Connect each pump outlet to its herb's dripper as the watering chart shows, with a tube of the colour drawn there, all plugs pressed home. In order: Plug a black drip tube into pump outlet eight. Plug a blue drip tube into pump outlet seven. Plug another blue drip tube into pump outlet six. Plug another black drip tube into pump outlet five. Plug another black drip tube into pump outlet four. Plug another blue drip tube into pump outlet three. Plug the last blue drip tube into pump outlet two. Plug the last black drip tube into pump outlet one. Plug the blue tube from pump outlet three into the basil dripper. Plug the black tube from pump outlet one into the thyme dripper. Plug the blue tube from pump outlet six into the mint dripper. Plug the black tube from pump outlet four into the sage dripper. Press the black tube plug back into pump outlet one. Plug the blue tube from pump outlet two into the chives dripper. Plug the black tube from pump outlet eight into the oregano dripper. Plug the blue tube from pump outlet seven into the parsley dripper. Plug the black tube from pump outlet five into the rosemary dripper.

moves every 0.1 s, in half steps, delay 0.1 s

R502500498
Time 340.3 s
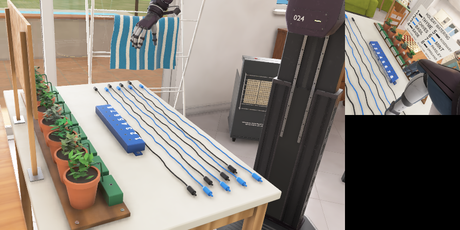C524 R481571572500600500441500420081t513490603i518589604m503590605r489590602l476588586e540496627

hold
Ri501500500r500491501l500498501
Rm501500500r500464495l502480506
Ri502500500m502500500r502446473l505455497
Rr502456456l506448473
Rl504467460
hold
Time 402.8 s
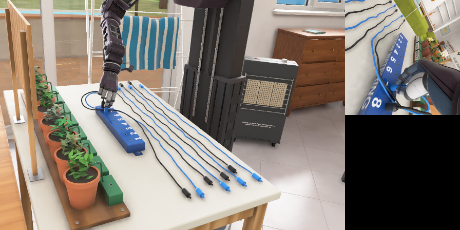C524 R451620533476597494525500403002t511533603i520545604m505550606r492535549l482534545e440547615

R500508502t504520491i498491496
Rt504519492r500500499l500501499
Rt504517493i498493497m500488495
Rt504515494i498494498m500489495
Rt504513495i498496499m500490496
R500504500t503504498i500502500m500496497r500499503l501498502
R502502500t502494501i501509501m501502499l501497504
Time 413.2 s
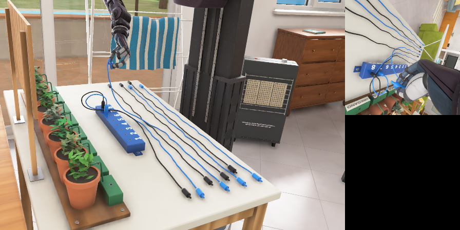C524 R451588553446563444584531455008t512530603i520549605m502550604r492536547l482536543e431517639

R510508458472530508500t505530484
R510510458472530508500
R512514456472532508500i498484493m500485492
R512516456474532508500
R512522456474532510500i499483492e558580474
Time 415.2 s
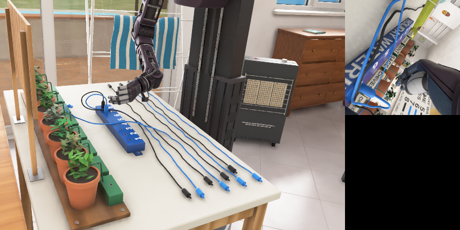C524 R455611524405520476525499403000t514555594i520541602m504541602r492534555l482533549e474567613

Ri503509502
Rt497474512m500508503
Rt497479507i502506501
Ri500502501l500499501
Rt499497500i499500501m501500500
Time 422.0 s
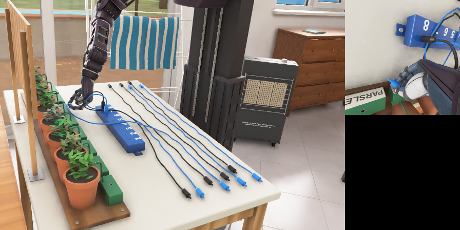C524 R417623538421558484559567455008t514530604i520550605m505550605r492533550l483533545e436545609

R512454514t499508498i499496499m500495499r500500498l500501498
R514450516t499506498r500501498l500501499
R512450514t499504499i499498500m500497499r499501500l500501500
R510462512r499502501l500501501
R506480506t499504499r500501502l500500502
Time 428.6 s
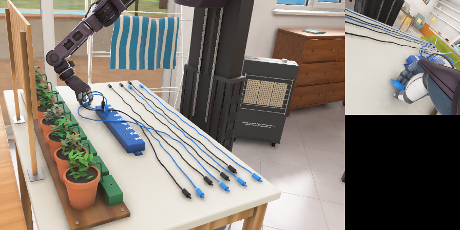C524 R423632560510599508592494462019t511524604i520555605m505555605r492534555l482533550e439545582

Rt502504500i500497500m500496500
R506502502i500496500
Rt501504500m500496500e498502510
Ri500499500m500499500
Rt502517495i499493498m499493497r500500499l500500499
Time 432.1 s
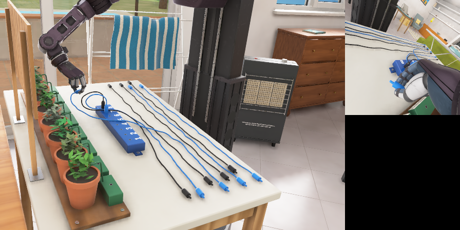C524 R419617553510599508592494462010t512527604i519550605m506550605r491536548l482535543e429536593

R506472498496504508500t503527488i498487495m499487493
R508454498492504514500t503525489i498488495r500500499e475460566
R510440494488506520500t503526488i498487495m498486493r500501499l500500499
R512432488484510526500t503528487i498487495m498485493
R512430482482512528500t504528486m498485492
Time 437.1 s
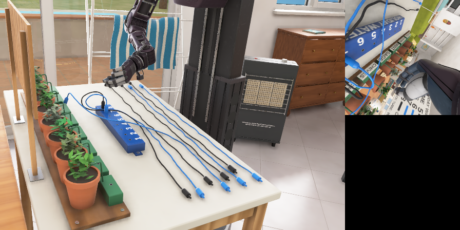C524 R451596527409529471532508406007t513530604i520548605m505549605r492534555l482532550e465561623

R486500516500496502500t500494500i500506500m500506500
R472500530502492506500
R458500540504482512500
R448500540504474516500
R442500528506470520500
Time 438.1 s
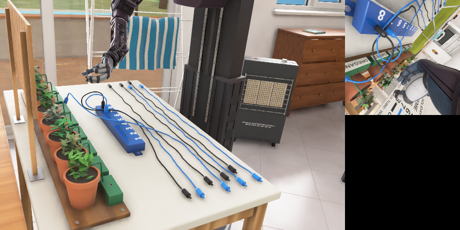C524 R430596537421513441560526425019t512524604i520554605m506555605r492534555l482532550e448545634

R456506530514464512500
R458512538516464508500
R462524548518464504500
R468538554518466502500
R474560550518466498500
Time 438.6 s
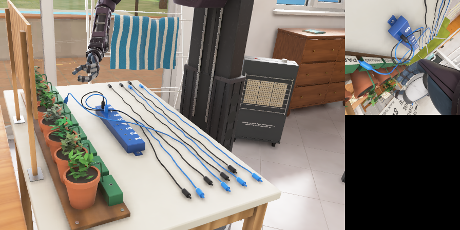C524 R419601547443517419578540453019t512524604i520554605m506555605r492534555l482532550e433529632

R478578536516468494500
R480576508512476494500e485526422
R480564486508486496500e493534420
R484546476e499530432
R490532478
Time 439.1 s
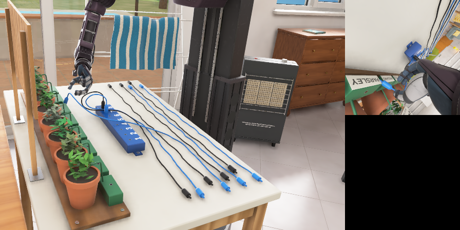C524 R415617550459525412587541471019t512524604i520554605m506555605r492534555l482532550e430533618

R496516488
R500506496
hold
hold
R498502492500500502500
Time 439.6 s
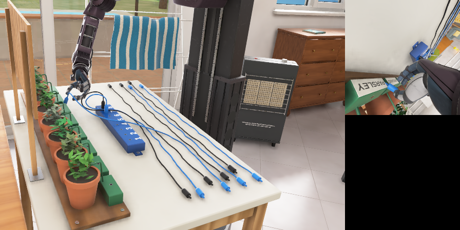C524 R414620548459526413587541471019t512524604i520554605m506555605r492534555l482532550e430536612

R496508482
R494510476500498504500
R492510474
R490508476
R492506480502500502500
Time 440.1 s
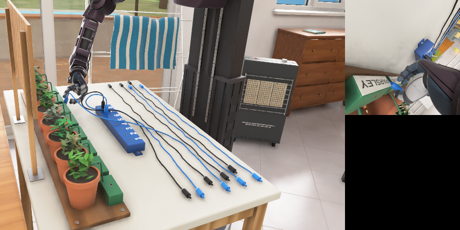C524 R412622542459525412586543472019t512524604i520554605m506555605r492534555l482532550e432540606

R496504486
R498502490
hold
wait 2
Rt500505500i500497500m500495500
R504498500
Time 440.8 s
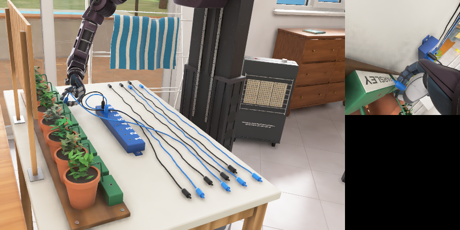C524 R411623540459525412586543472018t512524604i520554605m506555605r492534555l482532550e432540604

Rt500504500i500497500m500496500
Rt500504499i500499500m500498499
Rt502518493i499493498m499492496r500500498l501501498
Rt504529486i498487495m499486493
Rt504529485i498485494m499486492r500500497
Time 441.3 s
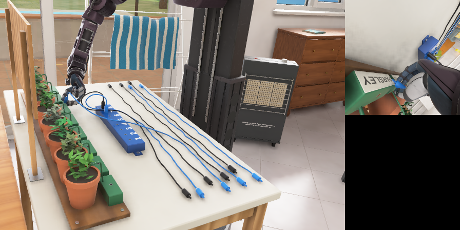C524 R411623540459525412586543472009t513530604i520552605m505551605r492534554l482533549e432540604

R502498500m499485492l500500498
R504494498t503526487i498485494r500500498
R506488498t503524488m499486493r500500498l500500498
R510478498t502522490i498487495m499487494r500500498l501500498
R514468498t502519492i498490496m498490495r500500498
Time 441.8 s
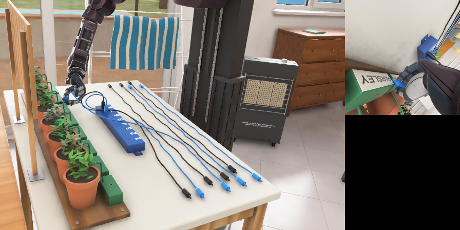C524 R411622540459525412586543472008t513531603i520551605m507550605r492534551l482533546e431538606

R518458500t501516494i498492497m497491496r500500498l500501498
R520454504t501513496i498494498m499493497r500500498l500500498
R522452506t501511496r500501498l500500498
R520458506l500501499
R514474502
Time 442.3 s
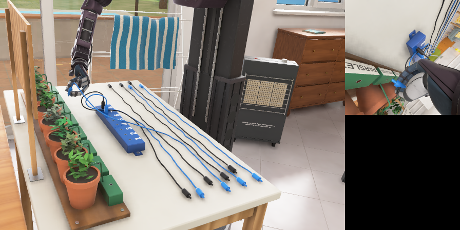C524 R415612541459525413586543472009t512529604i519551605m505550605r492534548l482534544e427530614

R506490500t502515494i499492497m499492496r500501499
Rt503520492i499490497m499490496
Rt503522491i499489496m499489495l500500499
Rt503524489i498488495m499488494r499501499
R506486498496502500500t503522490
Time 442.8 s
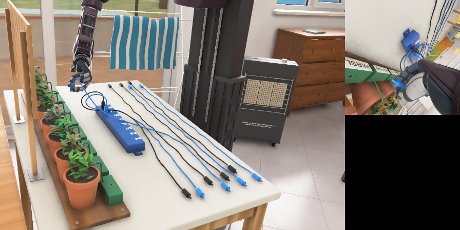C524 R417609541459525412586543472008t513530604i520551605m505550605r492535547l482535543e426528616

R512460496492508500500t502520492i498491497m499490496
R520436490488516500500t502518493i499491497m500491496
R532422478482524498500
R542426468476528498500t502515494i500492497m500492496
R550440462474530498500t501513495i499493498m499493497
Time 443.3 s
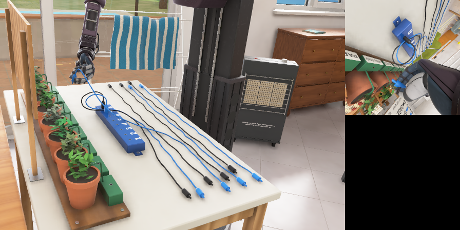C524 R420598539450519415583540460008t512530604i519551605m506550605r491536547l482535542e428526625

R552460462476530496500t501511496i499494498m499494497
R552476464476532494500i499495498e556568516
R552488468478532492500t501513496i499494498
R554496474480534490500t502516494i499493497m500493497
R554500476482534490500t502520492i499491497m499491496
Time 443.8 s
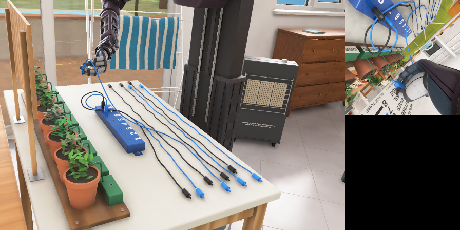C524 R433588530428505431568523430009t512529604i519551605m505550605r491536547l482535542e443543630

R554508478486534488500
R554516480488534486500t503521492i499490497m499490496
R556526482490536484500t503520492
R556538484494536482500
R554554486496536482500t502516494i498492497m500492496
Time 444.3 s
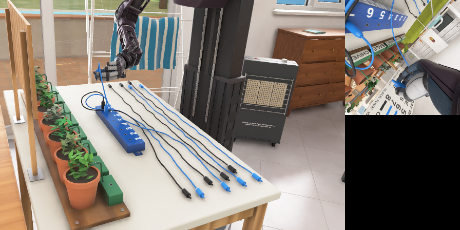C524 R445592526411509455545508411008t512530604i520551605m505550605r491536547l482535542e459558624

R546566488498532484500t501512496i499494498m500494497
R534572488498526486500t501509497i499495498m500495498
R522568490500518490500t501508498i499496499m500496499
R512554494t501507498
R508536496
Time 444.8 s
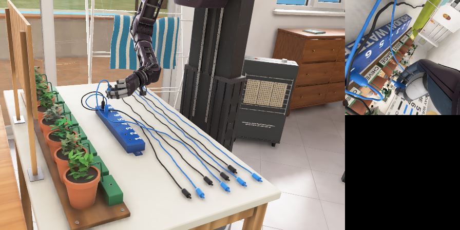C524 R454609525405519476525502403009t512529604i519551605m505550605r491536547l482535542e474567614

Rt501507498i500497499m500496498
Rt501505499m500497499r500500501l500500501
Ri500498499m500498499
Rt500504499r500499502l501500502
hold
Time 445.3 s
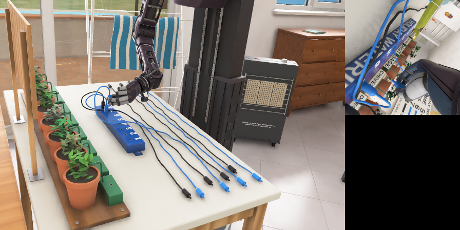C524 R455612524405519476525502403010t512528605i520551605m505550606r491536548l481535543e474567613

Rr500499502l501499501
R500502498t501506498r500500501
Rt501507497i499497499m500497498
Rt501508497i499496499m500496498r500501499l500501499
Rt501511496i499494498m500495497r500501498
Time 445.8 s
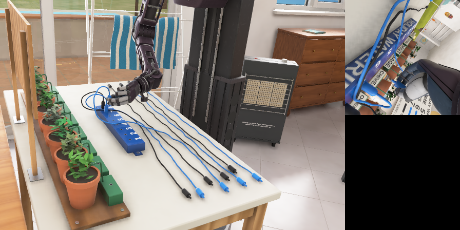C524 R454612524405519476525502403010t512529604i520551605m505550605r491535549l482534545e474567613

Rt502517494i499491497m500492496
Rt503525489i498487495m499488494
Rt503526488
Rt503525489l500500499
Rt503523490m500489495r500500499
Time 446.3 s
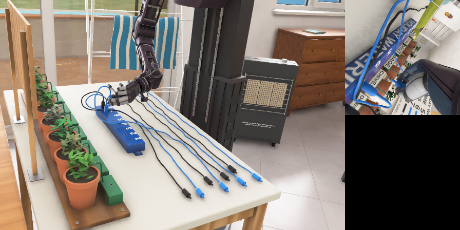C524 R454612524405519476525502403007t512531603i519550605m505549604r491536548l482535544e474567613

Rt503521491i499488495m500490495
Rt502516493i500492497m500493497
Rt500488504i501505502m500507503r500498506l501498505
Ri501504502
hold
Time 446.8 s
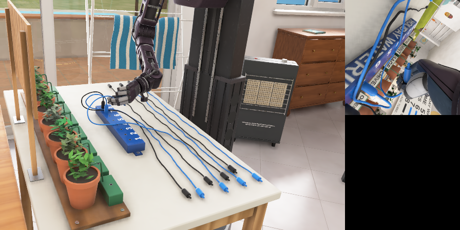C524 R454612524405519476525502403000t513539601i519547604m505545603r491535548l482534544e474567613

Rl500500502
Rr500500502
Rl500500501
Rr500500502l500500501
Rl500500501
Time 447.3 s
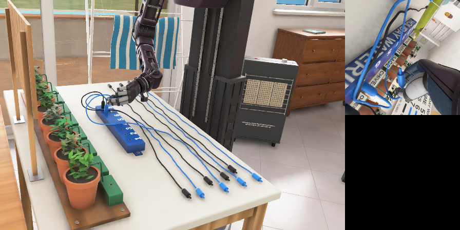C524 R454612524405519476525502403009t513528604i520550605m505550605r492534554l482533548e474567613

Rl500500501
Rt499502500i500499500m500498500
Rt499505500i500496500m500496500
Rm500496500
Rt500505500i500496500m500495500
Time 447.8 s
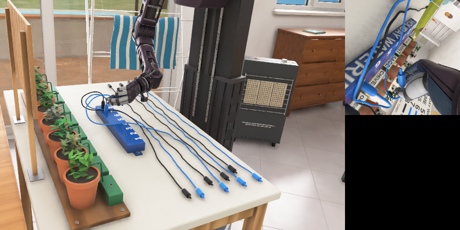C524 R454612524405519476525502403005t512531605i520548605m505548605r492534555l482533550e474567613

Rt500505500i500495500m500495500
Rt500505500m500495500
Rt500505500i500495499m500495500
Rt500506500i500495499m500495500
Rt501514495i498493498m499494497
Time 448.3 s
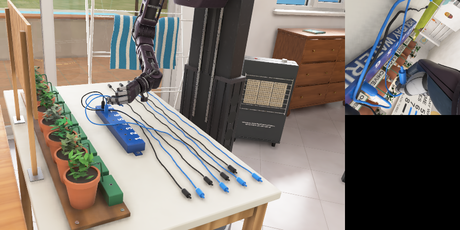C524 R454612524405519476525502403000t512535605i520543606m505543606r492534555l482533550e474567613

R508498502t504532484i495485493m498487491r500500498l501500498
R518494510t508546469i491477487m497479484
R534490520t507541474i492478488m497481487r500500497
R548488528t505533482i494483492m498485491l501500498
R558486538500498500500t503522489i495488494m499492495r500500498
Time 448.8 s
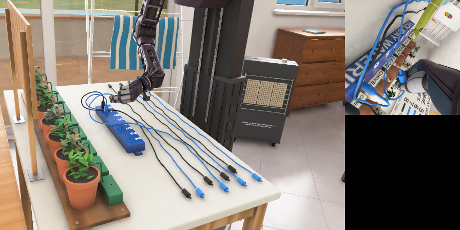C524 R459611527405520476525502403000t513544603i521541605m504534601r492534553l482533548e477567616

R560482544502494498500t503518491i495488494m500496498r500500498l500500498e510490542
R554484556506488494500t503519490r500500498l500500498
R539488566508482490500t504525487i493484493m499494497r500500498
R517494576508476488500t505528484i491483492m499492495r500500498l500501498
R495502578508476486500t505532479i491481490m498490493r500501498
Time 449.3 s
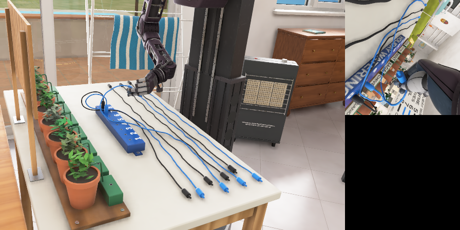C524 R471607541409526468534504406000t513543603i522542606m504533602r492534550l482533545e474561631

R475508576508476486500t506536475i491479488m498488491
R463510574508476486500t507537473i490478488r500501499l500501499
R457512570508476488500t506533478i492481489m498490493r500501499
R453516568508476488500t505525485i493484492m499493496r500501498l500501499
R451518566510476488500t503518491i495487494m500497498
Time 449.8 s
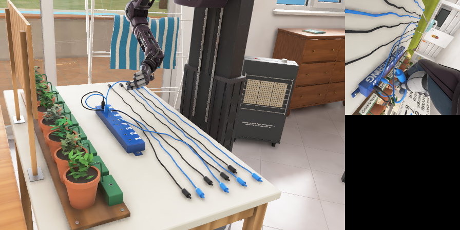C524 R465610560421538452554505416000t512545603i521541605m504532601r492535548l482535543e458545644

R449520566510476486500t503517492i495488495r500501499
R449522564508478486500
R448526562508478486500m500497499
R448528558510476486500
R446530556510476486500
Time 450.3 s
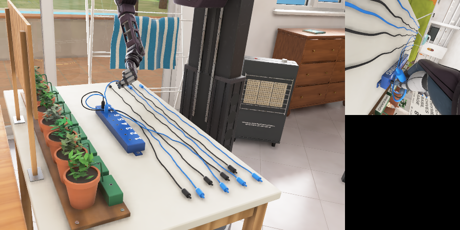C524 R453616576437550440570504429000t512544603i522543606m504533601r492536547l482535542e446532646

R446534554510476486500
R448540552510476486500
R460544542508482490500
R474546528504490492500
R486538514502496496500t504522489i493485493m499495497
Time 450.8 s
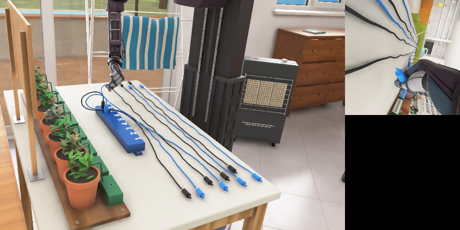C524 R442625588454560434582501443000t512544603i522543606m504533602r492536547l482535542e441531642

R494530506t503520490i494485493m499496497
R498518502t503522488i493485493m499495496
Rt502519491i494487495m499496498
R502502498
Ri496485493
